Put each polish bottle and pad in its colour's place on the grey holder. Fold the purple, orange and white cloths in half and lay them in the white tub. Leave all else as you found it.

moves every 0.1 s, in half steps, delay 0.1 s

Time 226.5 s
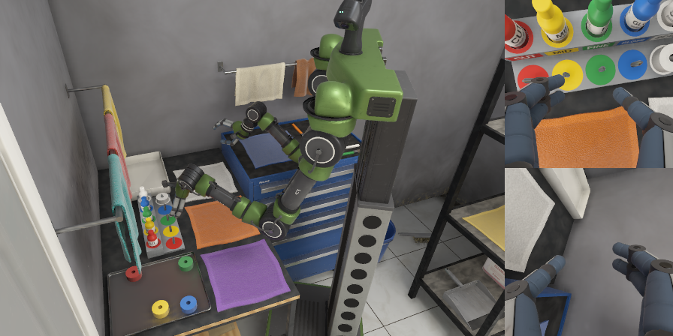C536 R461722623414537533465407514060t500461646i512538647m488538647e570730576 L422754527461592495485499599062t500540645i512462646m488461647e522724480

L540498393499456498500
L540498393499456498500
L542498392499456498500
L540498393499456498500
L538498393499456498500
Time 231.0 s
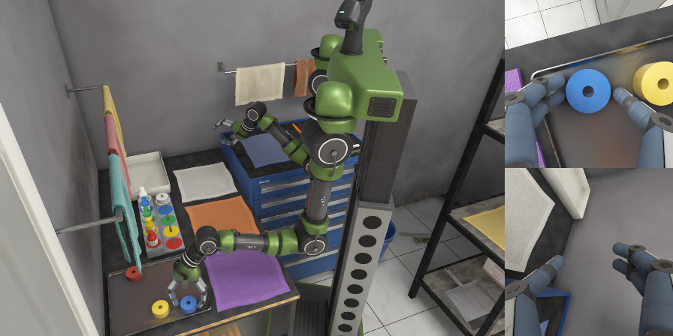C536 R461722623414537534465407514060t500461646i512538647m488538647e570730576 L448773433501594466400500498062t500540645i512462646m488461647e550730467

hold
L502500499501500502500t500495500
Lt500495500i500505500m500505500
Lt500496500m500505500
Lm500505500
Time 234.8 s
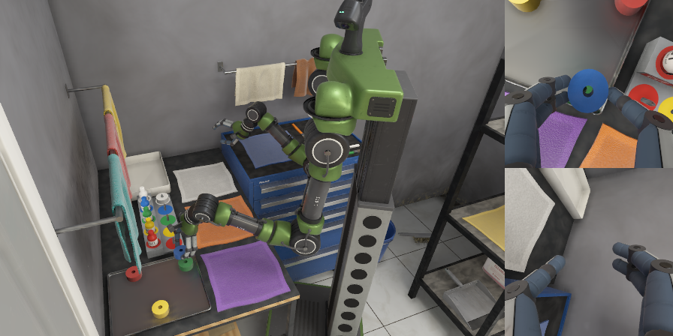C536 R461722623414537534465407514060t500461646i512538647m488538647e570730576 L436758478473594480441500581045t500531645i512470647m488469646e545730468

L483498569501544502500
L483498569500544500500
L483500569500544500500
L481498570502544499500
L481498573502542499500
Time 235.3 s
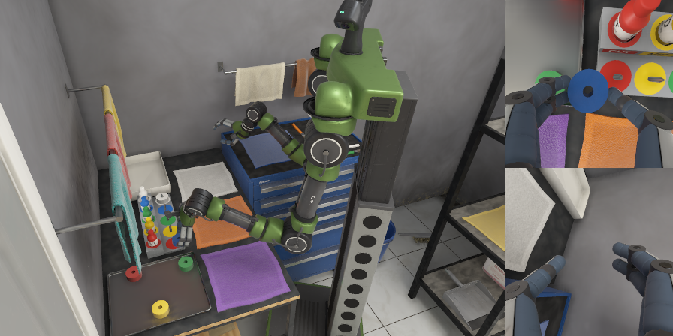C536 R461722623414537534465407514060t500461646i512538647m488538647e570730576 L432758493468594490470500595045t500531645i512470647m488469646e539729469

L477498579502542499500
L468500588500536500500
L461500596501532502500
L457498602503528501500
L456498603503526501500
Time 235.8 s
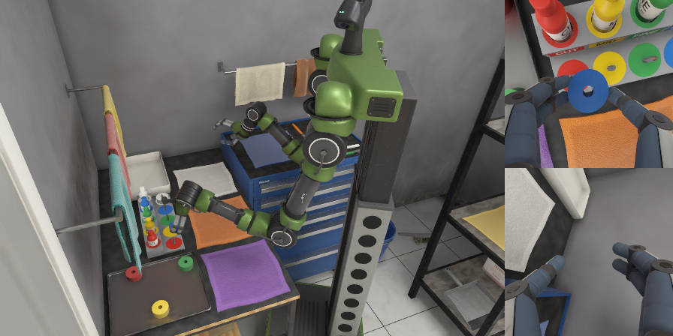C536 R461722623414537534465407514060t500461646i512538647m488538647e570730576 L426758511466594499497500600045t500531645i512470647m488469646e528727473

L456498603502524499500
L456498603500524500500
L457498598500524500500
L459498592501524502500
L462498584501520502500
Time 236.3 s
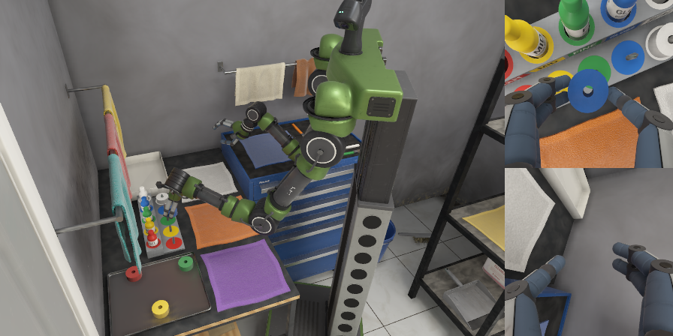C536 R461722623414538534465407514060t500461646i512538647m488538647e570730576 L416758533467594505515500599045t500531645i512470647m488469646e513720481

L464498574503516501500
L464498563502510499500
L465500551
L469504540
L474508529501502502500
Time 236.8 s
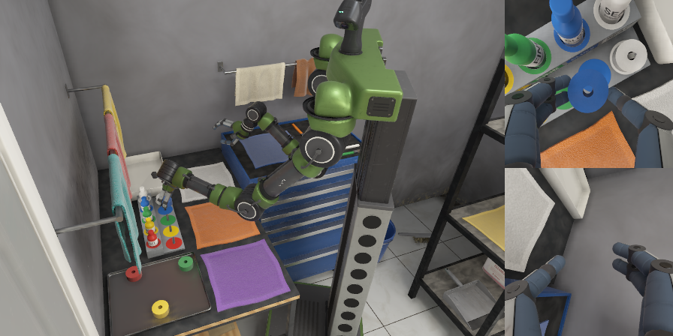C536 R461722623414538534465407514060t500461646i512538647m488538647e570730576 L408759548468594508524499597045t500531645i512470647m488469646e501712490

L485514519
L492514511
L497510504
hold
hold
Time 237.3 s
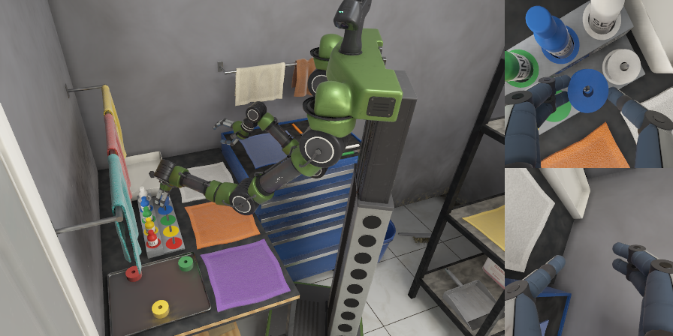C536 R461722623414537534465407514060t500461646i512538647m488538647e570730576 L405761551468594509525499597045t500531645i512470647m488469646e497708493

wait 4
L503498496
hold
hold
hold
L504502498
L505506497
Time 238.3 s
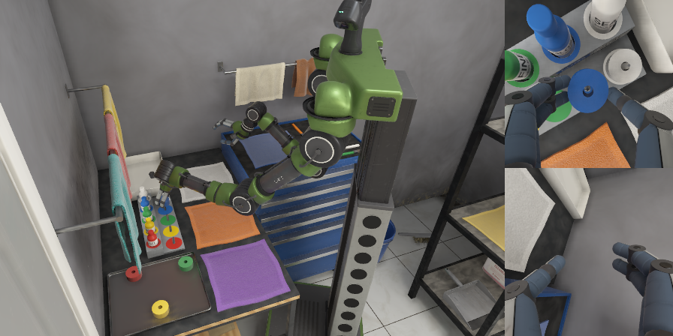C536 R461722623414537534465407514060t500461646i512538647m488538647e570730576 L405762551467594509525499597045t500531645i512470647m488469646e497708492

L505514497
L505520497
L504526498
L502528499
L502528499
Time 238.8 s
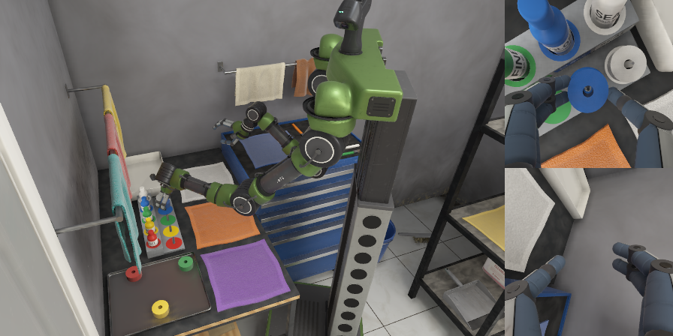C536 R461722623414537534465407514060t500461646i512538647m488538647e570730576 L405765551467594509525499597045t500531645i512470647m488469646e498708492

L502526499
L504522498
L504516498
L502508499
hold
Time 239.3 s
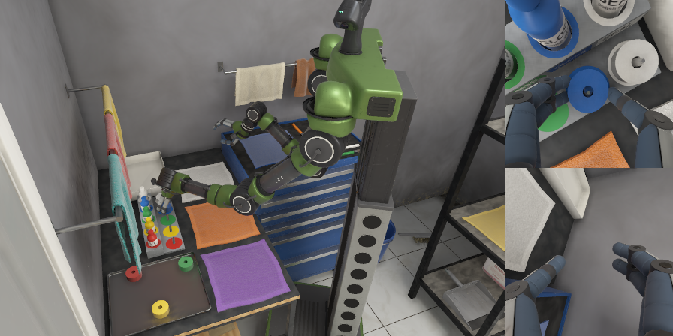C536 R461722623414537534465407514060t500461646i512538647m488538647e570730576 L405770551468594509525499597045t500531645i512470647m488469646e497708492

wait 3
Li500501500
Lt500501500i500499500m500499500
Lt500503500i500498500m500497500
Lt500504500i500496500m500496500
Lt500505500i500495500m500495500
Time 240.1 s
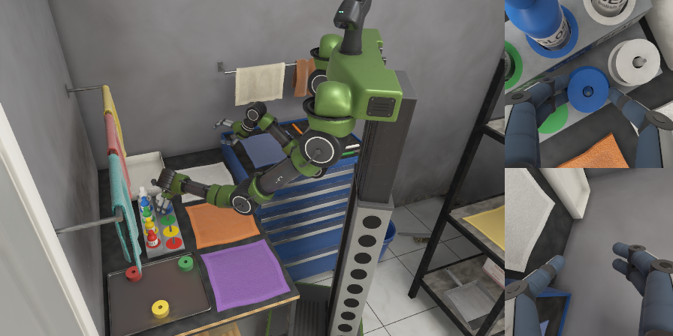C536 R461722623414537534465407514060t500461646i512538647m488538647e570730576 L405771551467594509525499597046t500532645i512469647m488468646e497708493

Lt500505500i500495500
hold
hold
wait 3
L504490498
L504480498
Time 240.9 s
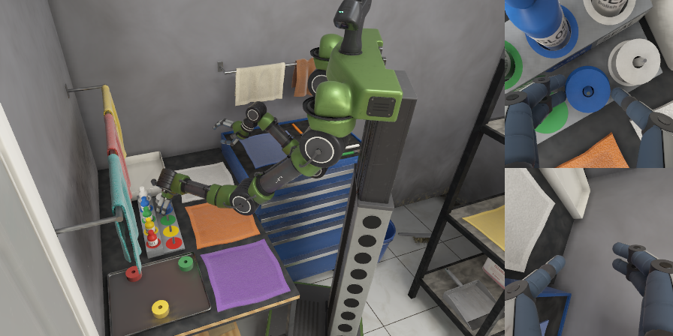C536 R461722623414537534465407514060t500461646i512538647m488538647e570730576 L405771551467594509525499597057t500538645i512463647m488464646e497708493

L504464498
L506450495t500501500m500499500
L516442483
L528442466t500502500i500498500m500498500
L545456446498498501500
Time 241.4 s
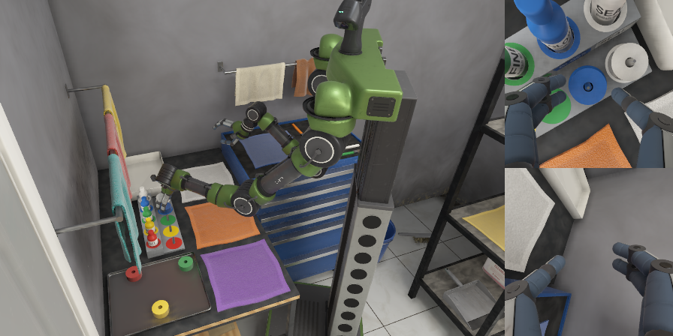C536 R461722623414537534465407514060t500461646i512538647m488538647e570730576 L406764550467594509525499597058t500538645i512463647m488463646e499709492

L557468426
L564480414
L562486406
L555492401
L546496396
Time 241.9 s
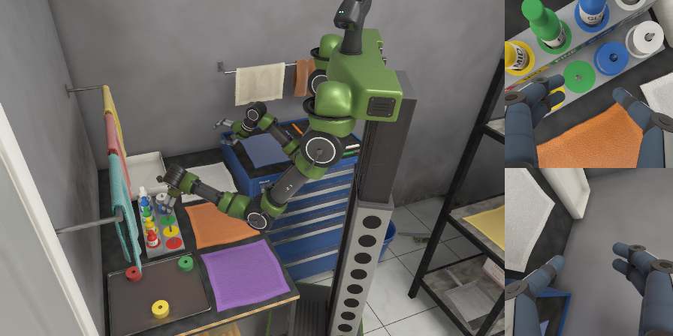C536 R461722623414537533465407514060t500461646i512538647m488538647e570730576 L417757536467594508524500597061t500540645i512462647m488462646e511719483

L543498393
L540500393499502498500
L540500393
L541500394
L541500394
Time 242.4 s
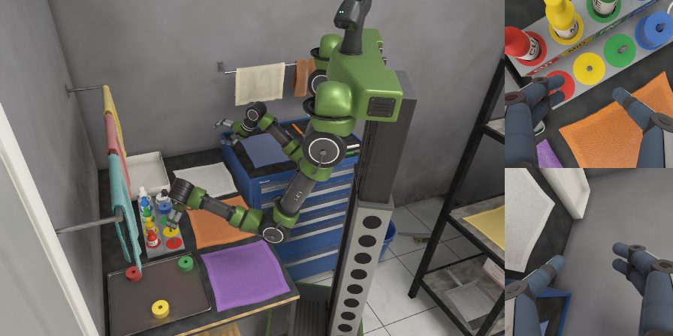C536 R461722623414537533465407514060t500461646i512538647m488538647e570730576 L426757514467594509525500597061t500540645i512462647m488462646e522725474

L543500393
L541500394
L541500394500502500500
L537504401
L535512409
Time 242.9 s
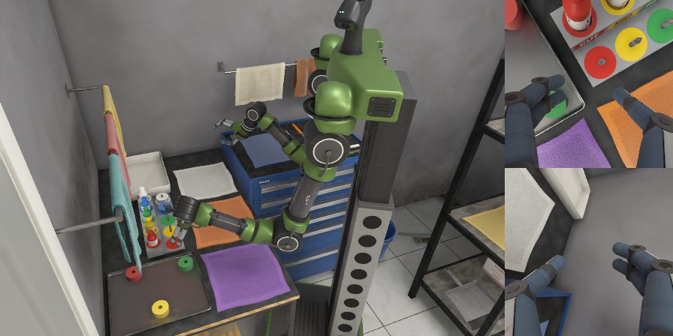C536 R461722623414537533465407514060t500461646i512538647m488538647e570730576 L434757491467594509525500597061t500540645i512461647m488462646e531728467

L528526430
L521538449
L515542468
L510536479
L505522488
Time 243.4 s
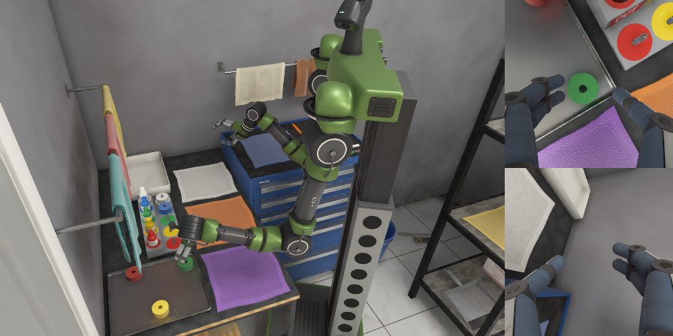C536 R461722623414537534465407514060t500461646i512538647m488538647e570730576 L439762477467594510526499597061t500540645i512461647m488462646e537729465

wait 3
L503498501
hold
L503504501
L502512499
L500522500
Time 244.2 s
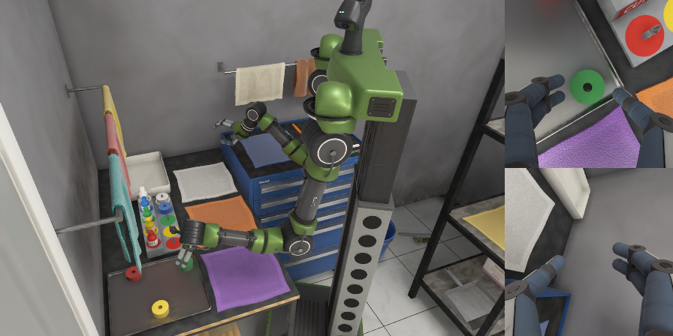C536 R461722623414537534465407514060t500461646i512538647m488538647e570730576 L440765476467594509526500597061t500540645i512461647m488462646e538729465

L500528500
L501530502
L501528502
L501524502
L502518499
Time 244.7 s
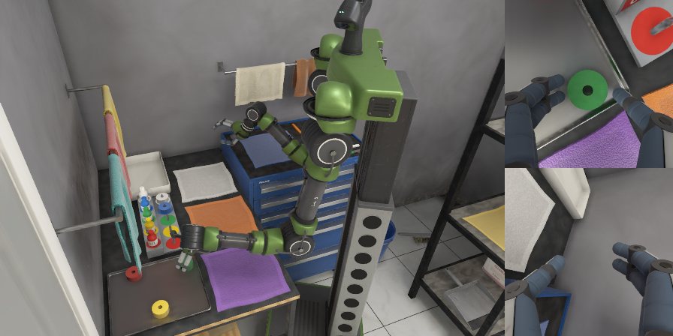C536 R461722623414537534465407514060t500461646i512538647m488538647e570730576 L440771476467594509526500597061t500540645i512461647m488462646e538729465

L502512499
hold
hold
Lt500496500i500504500m500504501
Lt500495501i500505500m500505501
Lt500495500i500505500
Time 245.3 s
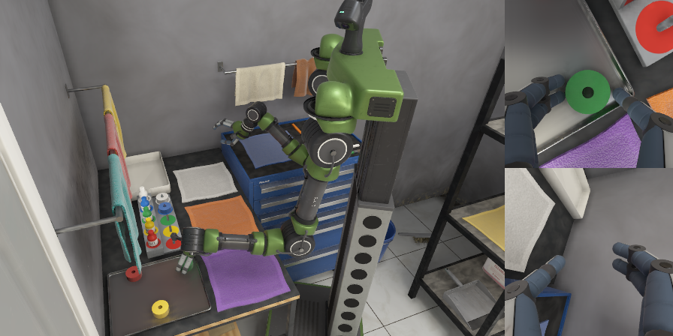C536 R461722623414537534465407514060t500461646i512538647m488538647e570730576 L440773476467594509526500597060t500539645i512462647m488462646e539729465

Lt500495500i500505500m500505500
Lt500496500i500504500m500505500
Lm500505500
L503502501500500500500t500499500i500501500m500501500
Lt500495499i500504499m500503500
Lt500491498i500508499m500506499
Lt500489497i500510498m500508499
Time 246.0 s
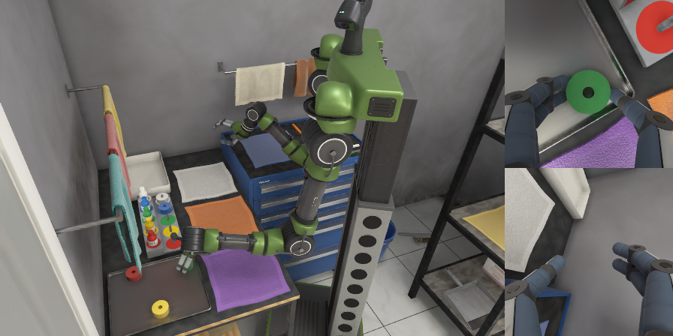C536 R461722623414537534465407514060t500461646i512538647m488538647e570730576 L439773476467594508526501597048t500532645i512467647m488465647e539729465

hold
L503500501t500490498i500511498m500508499
Lt500492499
Lt500493499i500510498m500507499
Lt500495500i500507499m500505500
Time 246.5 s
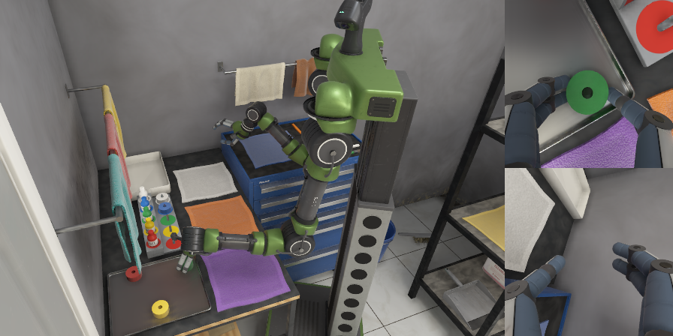C536 R461722623414537534465407514060t500461646i512538647m488538647e570730576 L440773476467594508526501597043t500529645i512469647m488468646e539729465

Lt500497499i500505499m500503500
Lt500498500i500503500m500501500
L500496500t500499500i500502500m500499500
L500486500t500500501
L502472499i500501500
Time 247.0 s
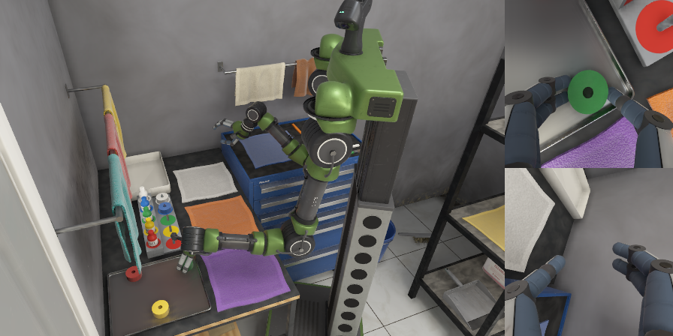C536 R461722623414537534465407514060t500461646i512538647m488538647e570730576 L440773476467594508526500597043t500530645i512470647m488469646e539729465

L502454499t500501500
L500440504t500499500i500502500m500501501
L496426513m500501500
L488432535
L477454565
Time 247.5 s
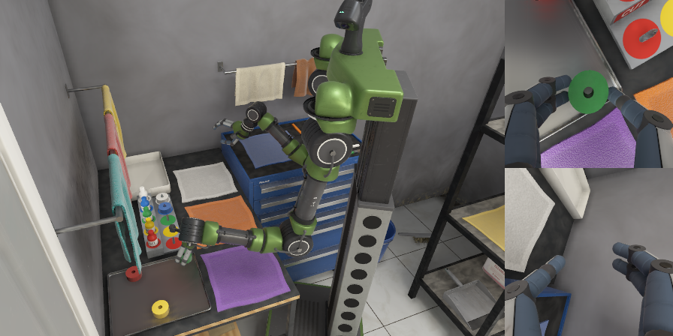C536 R461722623414537534465407514060t500461646i512538647m488538647e570730576 L439762477467594508526500597044t500530646i512470647m488469647e537729465

L467478590
L459492606500498500500
L458496608
L458496608
L458496608
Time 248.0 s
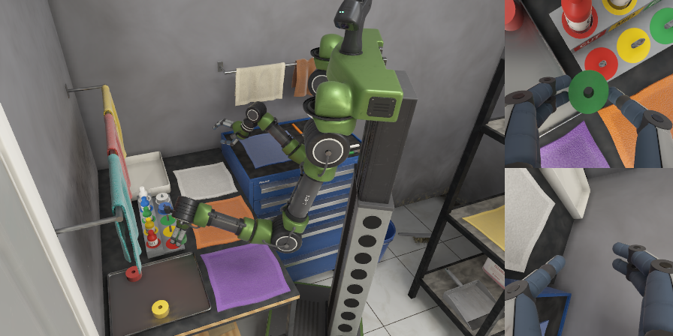C536 R461722623414538534465407514060t500461646i512538647m488538647e570730576 L431758496468594508525501597044t500530646i512470647m488469646e530727468

L457498607
L456498605
L458498599
L461498591
L463498581
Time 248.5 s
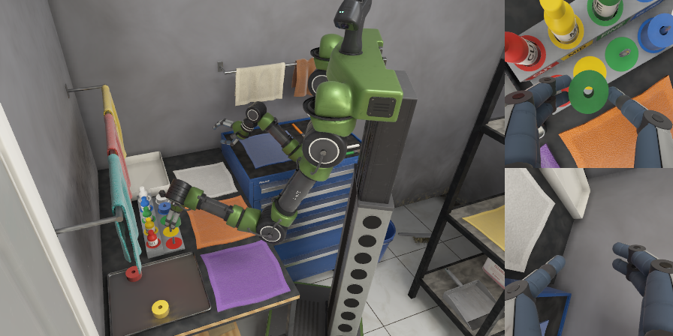C536 R461722623414538534465407514060t500461646i512538647m488538647e570730576 L422758518467594508525501597044t500530646i512470647m488469646e519723475

L464498570
L463498559
L465502547
L469508536
L479512524
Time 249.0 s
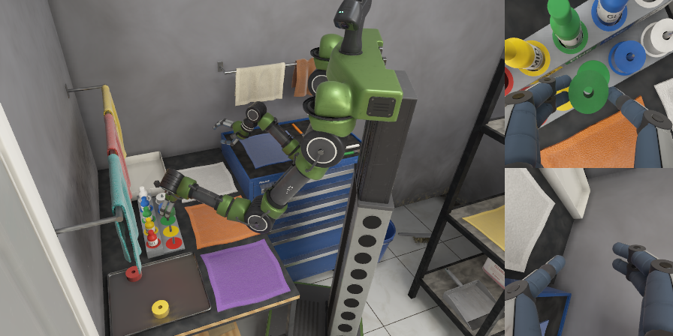C536 R461722623414538534465407514060t500461646i512538647m488538647e570730576 L414759532467594508525501597044t500530646i512470647m488469646e509718482

L488516515
L495512507
L499508503
hold
hold
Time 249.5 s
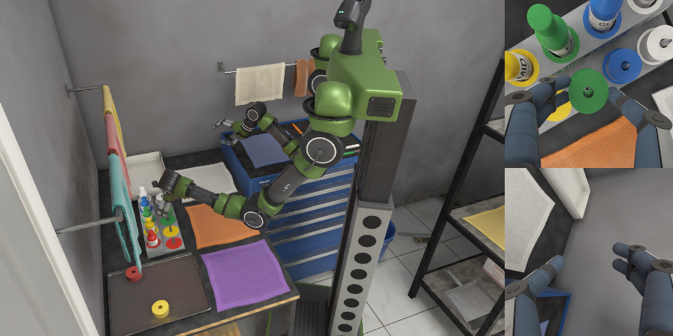C536 R461722623414537534465407514060t500461646i512538647m488538647e570730576 L411761535467594508525500597044t500530646i512470647m488469646e506716484

hold
L503502496500498500500
L503508496
L503516496
L503522496
L501526497
L502528499
